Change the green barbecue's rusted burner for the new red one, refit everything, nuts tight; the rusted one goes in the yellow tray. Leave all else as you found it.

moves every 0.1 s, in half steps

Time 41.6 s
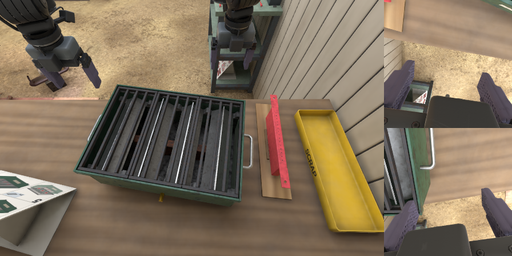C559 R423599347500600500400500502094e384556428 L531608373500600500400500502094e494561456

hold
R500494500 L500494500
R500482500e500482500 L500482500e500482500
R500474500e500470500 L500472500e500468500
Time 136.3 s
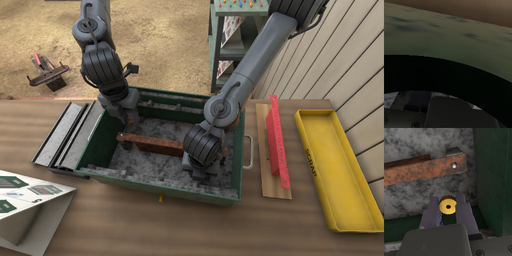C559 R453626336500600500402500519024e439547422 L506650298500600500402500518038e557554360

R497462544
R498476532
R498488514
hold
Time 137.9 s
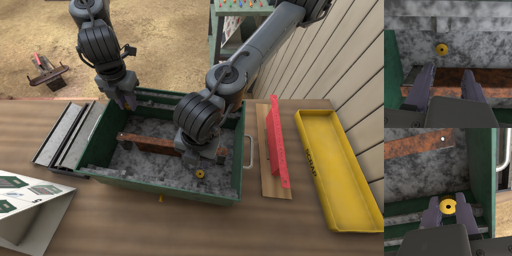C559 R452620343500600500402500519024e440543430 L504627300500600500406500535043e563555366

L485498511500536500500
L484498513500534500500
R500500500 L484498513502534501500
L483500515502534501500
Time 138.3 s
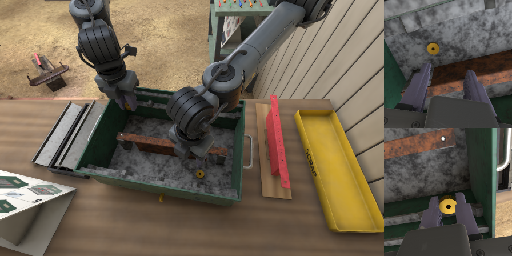C559 R452620343500600500402500519024e440543430 L500626303500600500421500562050e563555366

L481498514500534500500
L483498515500534500500
L485500515500534500500
L483500515500534500500
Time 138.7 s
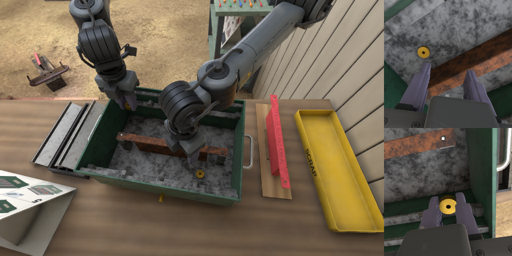C559 R452620343500600500402500519024e440543430 L496626307500600500440500580050e563555365

L483498515500534500500
L484498513500534500500
L484498513500534500500
L483498515500534500500
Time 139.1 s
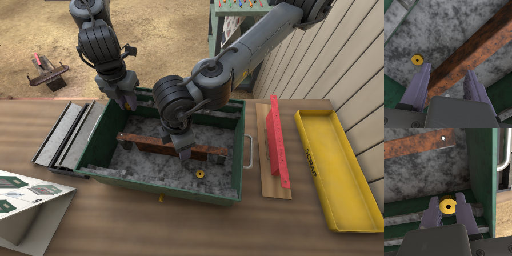C559 R452620343500600500402500519024e440543430 L492626310500600500463500593050e563555363

L483500515500534500500
L483500515502534501500
L483498515502534501500
L484498513500534500500
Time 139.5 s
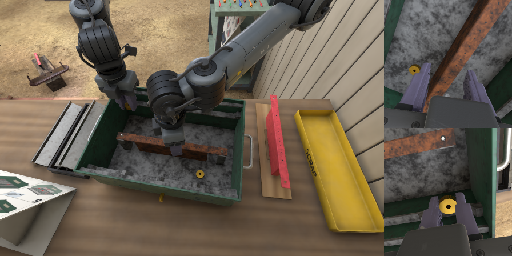C559 R452620343500600500402500519024e440543430 L489625313500600500489500599050e561554362

L484498513500534500500
L484498513500532500500
L484498513500528500500
L489500511500522500500
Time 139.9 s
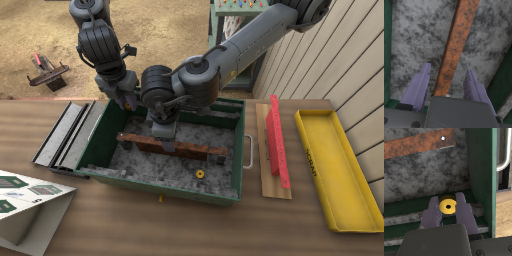C559 R452620343500600500402500519024e440543430 L485625316500600500513500599050e560554360

L493500508500516500500
hold
hold
hold
hold
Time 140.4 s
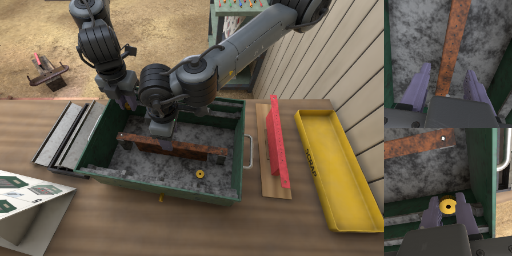C559 R452620343500600500402500519024e440543430 L485625317500600500518500598050e559554360

L500518500
L501536498
L501542498
L498542499
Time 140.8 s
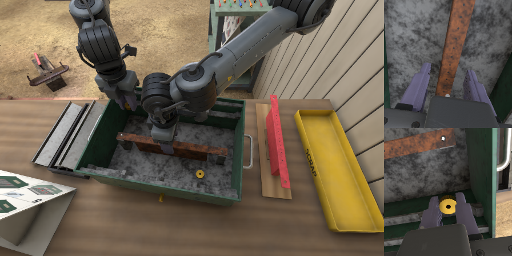C559 R452620343500600500402500519024e440543430 L485630316500600500518500598050e560553357

L498542499
L500542500
L500540500
L499534502499500502460
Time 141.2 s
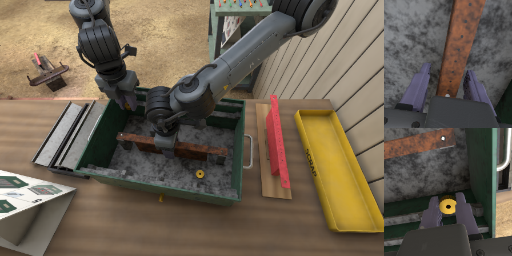C559 R452620343500600500402500519024e440543430 L485641316501600500518500598050e558552353

L500520500499500502460
L500508500500500500460
L500502500
L500500500500500500460
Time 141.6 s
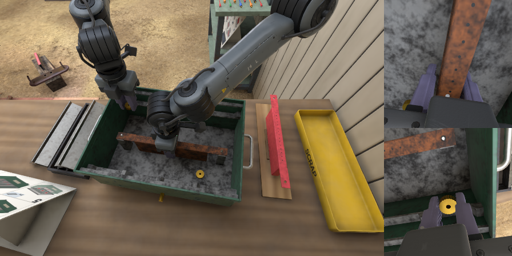C559 R452620343500600500402500519024e440543430 L485644316500600500518500598035e557552352

L500500500500500500471
hold
hold
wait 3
L500478500
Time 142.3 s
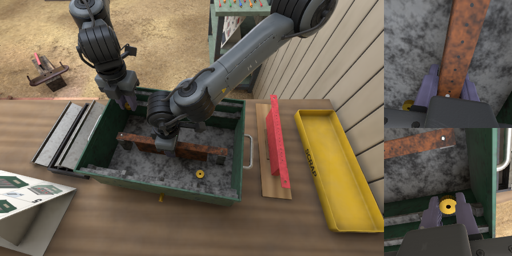C559 R452620343500600500402500519024e440543430 L485644317500600500518500598028e557552352

L500454500
L496424498
L496404498
L497388497
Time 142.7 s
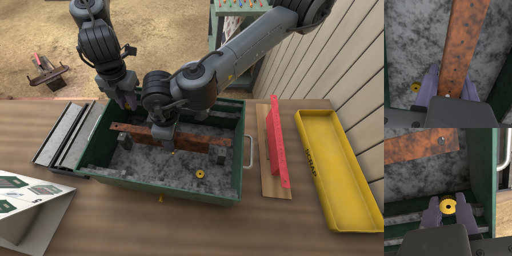C559 R452620344500600500402500519024e440543430 L485627317500600500518500598028e560554358

L499386497
L505394498500498500500
L519410497500492500500
L550442495500482500500
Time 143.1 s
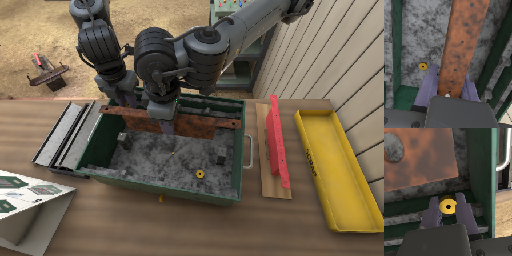C559 R452620344500600500402500519024e440543430 L488606316500600500513500599028e556554370

L576476494500470500500
L593494495500466500500
L593494495500466500500
L591494494500464500500
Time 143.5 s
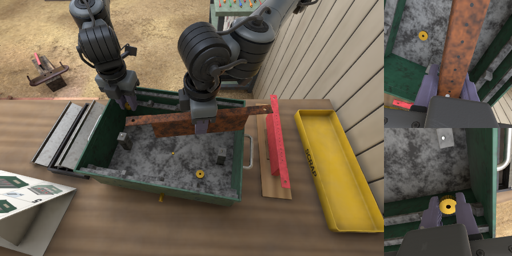C559 R452620344500600500402500519024e440543430 L506605315499600500491500600028e564555381

L593496495501464498500
L593496495501466498500
L593496495498466499500
L591496494498466499500
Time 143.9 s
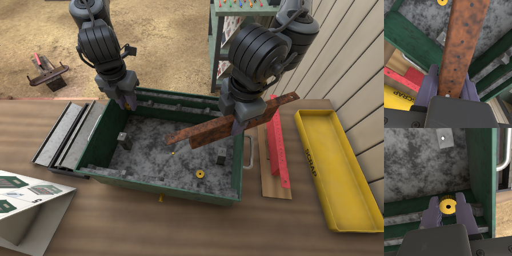C559 R452620344500600500402500519024e440543430 L529605314500600500460500592028e570554391

L593494495500466500500
L591494494500464500500
L591496494501464498500
L594496493501466498500
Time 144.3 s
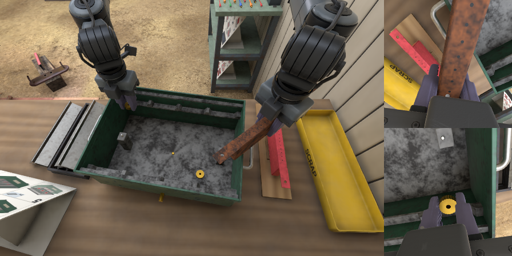C559 R452620344500600500402500519024e440543430 L550605313500600500437500578028e568552399

L594494493500466500500
L593494495500464500500
L593496495500464500500e466498494
L592496492500466500500e467502484
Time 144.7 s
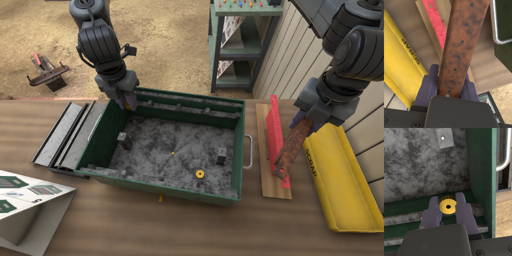C559 R452620344500600500402500519024e440543430 L571605312499600500418499558028e561551401

L591494494501466498500e479504478
L593494495501464498500e491506475
L594496493498464499500e501508472
L590496492498466499500
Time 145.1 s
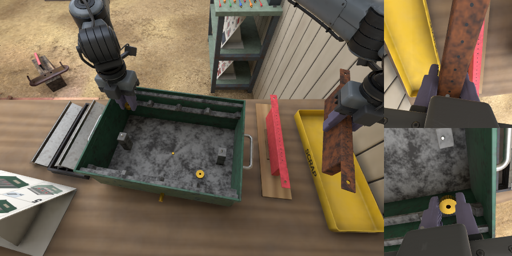C559 R452620344500600500402500519024e440543430 L592605311500600500406500534028e558552396

L587500493501466498500
L579508491500466500500
L572520493500466500500
L561538495500474500500
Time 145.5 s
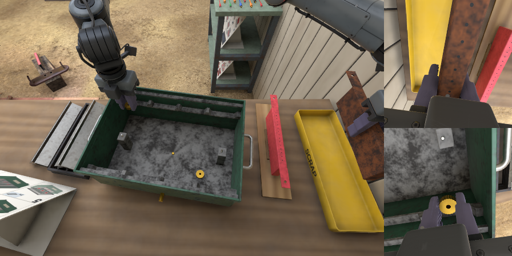C559 R452620344500600500402500519024e440543430 L609609310500600500400500508028e559554387

L554556494500482500500
L538576496
L523590496
L508598497
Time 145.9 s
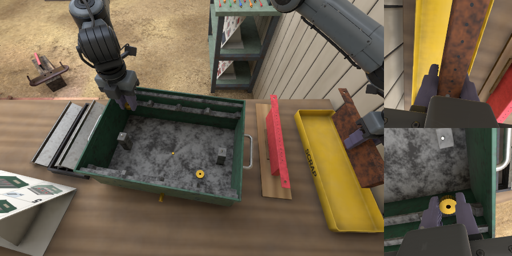C559 R452620344500600500402500519024e440543430 L616629310499600500400499502028e564555382

L502596496
L500584496
L499568497
L498548495
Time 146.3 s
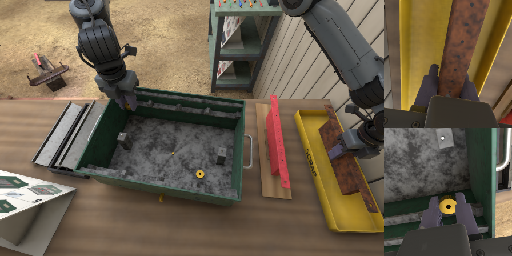C559 R452620344500600500402500519024e440543430 L616647310499600500400499503028e569556378

L497530497
L499520497
L501522498500500500522
L501514498
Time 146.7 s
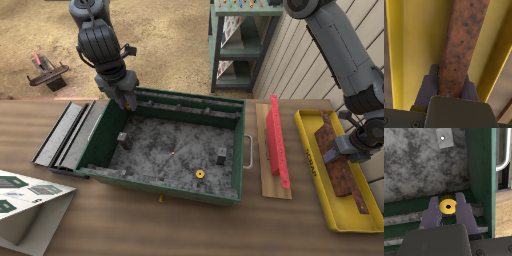C559 R452620344500600500402500519024e440543430 L617653309500600500400500503028e571556376

L501504498
L497504501500500500500
hold
R500498500
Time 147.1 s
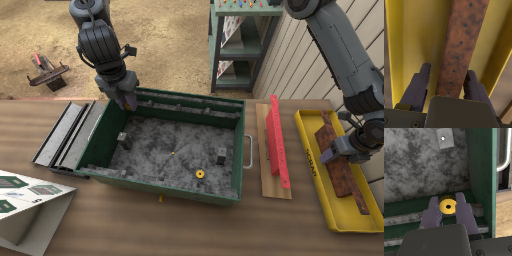C559 R452620343500600500402500519024e440543430 L616653309500600500400500502050e572556376

hold
hold
L499480502
L500458500
L500438500
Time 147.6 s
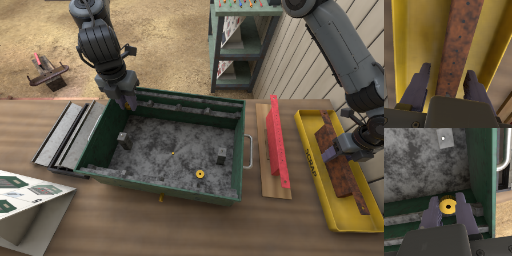C559 R452620344500600500402500518024e440543430 L616649310500600500400500503050e570556378

L498422499
L495412502
L484414502
L454440503500502500500
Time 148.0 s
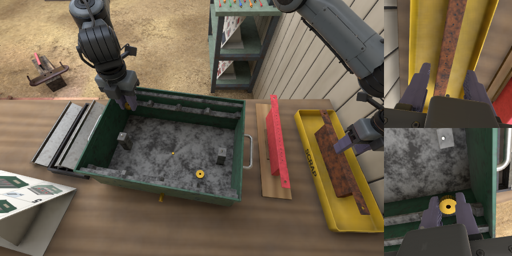C559 R452620343500600500402500519024e440543430 L615630310500600500400500503050e565555383

L421472502500506500500
L405492504502506501500
L403498505502506501500
L403500504500506500500
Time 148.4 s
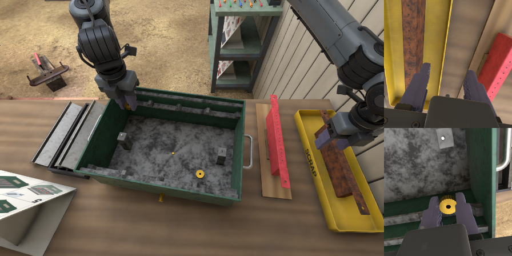C559 R452620343500600500402500519024e440543430 L596626311501600500400501507050e563553393

L405500504499506502500
L410500502499506502500
L417500503
L438500503500504500500
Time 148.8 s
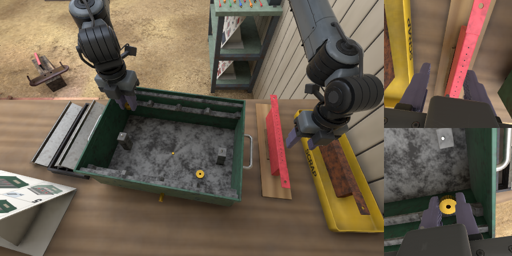C559 R452620343500600500402500519024e440543430 L576626311500600500401500511050e567552400

L460500503
L480500502
hold
hold
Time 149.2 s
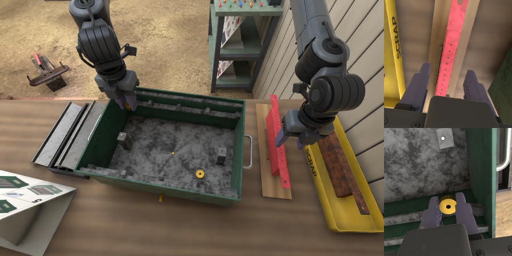C559 R452620343500600500402500519024e440543430 L570626312500600500401500512050e570552400

hold
hold
hold
L501500498
hold
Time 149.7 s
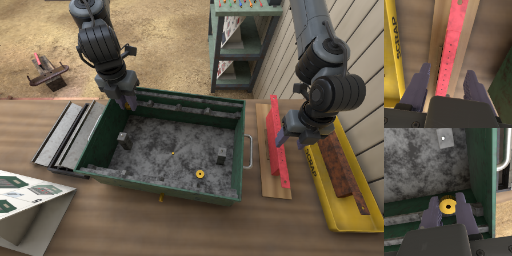C559 R452620344500600500402500519024e440543430 L570626312500600500401500512050e569552400

hold
hold
L503512519
L504524536
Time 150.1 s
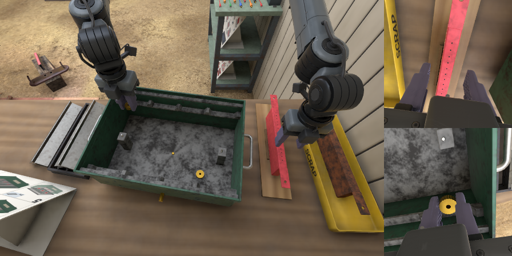C559 R452620343500600500402500519024e440543430 L571628314500600500401500512050e569551401

L505532550
L507534552
L504536547
L504538536
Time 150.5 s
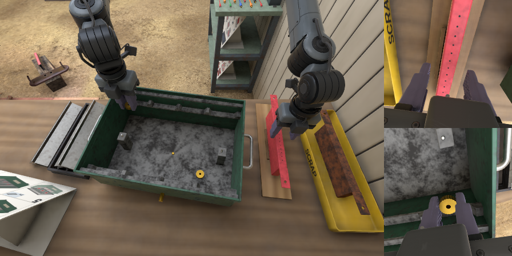C559 R452620344500600500402500519024e440543430 L572636325500600500401500512050e567548409

L502540520
L500540506
L500542500
L501542498
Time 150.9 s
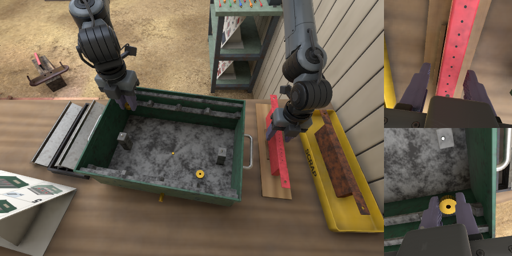C559 R452620343500600500402500519024e440543430 L572645327500600500401500512050e566549408

L500538500
L500532500499500502460
L500520500499500502460
L500508500500500500460
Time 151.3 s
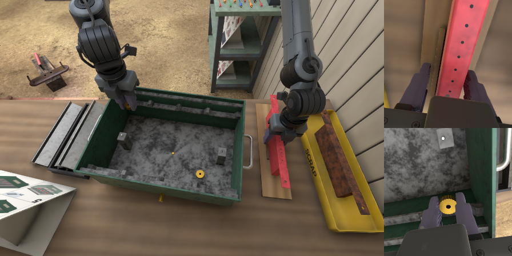C559 R452620343500600500402500518024e440543430 L572651327499600500401499512045e566550404

hold
L500500500500500500462
hold
hold
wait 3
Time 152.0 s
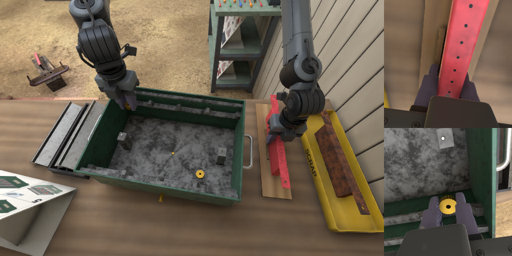C559 R452620343500600500402500519024e440543430 L572652327500600500401500512028e566550404

L500476500
L500450500
L502420496
L502394496
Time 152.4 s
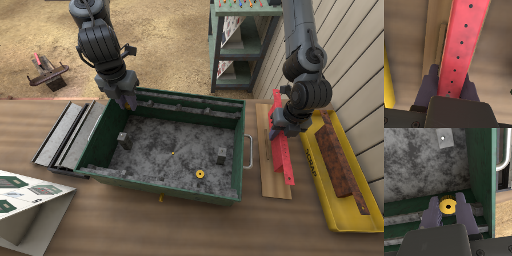C559 R452620344500600500402500519024e440543430 L572642327500600500401500512028e566548409

L501384498
L499388497
L491390496
L481396494500502500500
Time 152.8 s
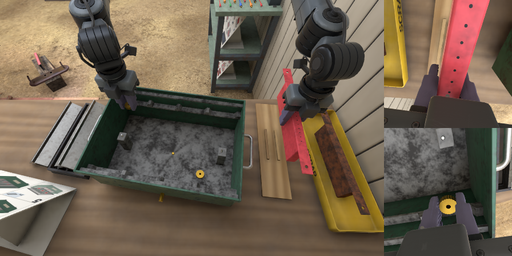C559 R452620344500600500402500519024e440543430 L571617327500600500401500512028e568545416

L468422493500514500500
L457450493500526500500
L449470492500534500500
L444482490500536500500
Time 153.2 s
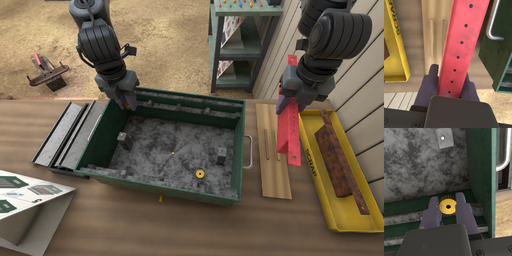C559 R452620344500600500402500519024e440543430 L564606326500600500403500525028e577545415

L437490489500536500500
L433494490499536502500
L432494492499538502500
L430494491500538500500
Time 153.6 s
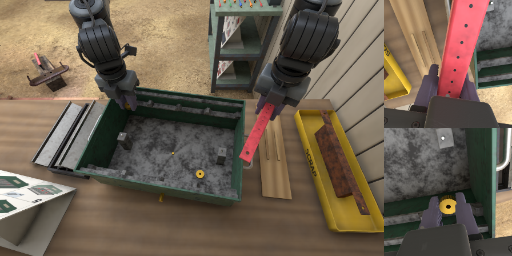C559 R452620344500600500402500519024e440543430 L548605324500600500416500555028e583548407

L431494489500536500500
L431494489499536502500
L430496491499536502500
L430496491500536500500
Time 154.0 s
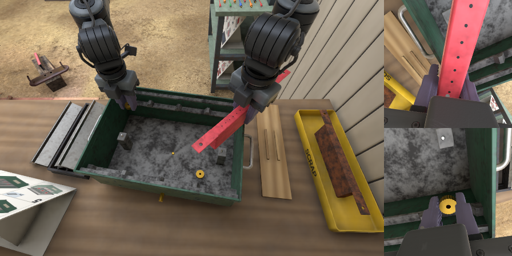C559 R452620344500600500402500519024e440543430 L532605322500600500435500576028e583551397

L433494490500536500500
L431494489499536502500
L430494491499536502500
L432494492500536500500
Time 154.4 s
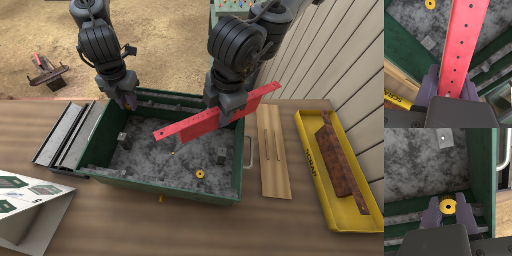C559 R452620344500600500402500519024e440543430 L517605320500600500459500591028e577554387

L433494490500536500500
L431494489499536502500
L430492491499536502500
L432492492500536500500
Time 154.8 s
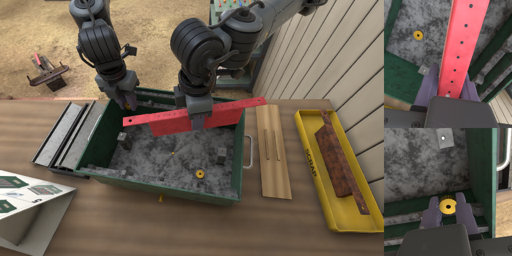C559 R452620344500600500402500519024e440543430 L502605318500600500487500599028e568556378

L432494492500536500500
L433498490500534500500
L443518492499528502500
L459542494499522502500
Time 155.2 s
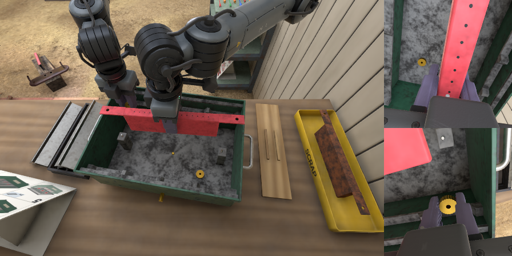C559 R452620343500600500402500519024e440543430 L487607317500600500513500599028e559555370

L481572499500512500500
L494592500
L501600498
L503592499
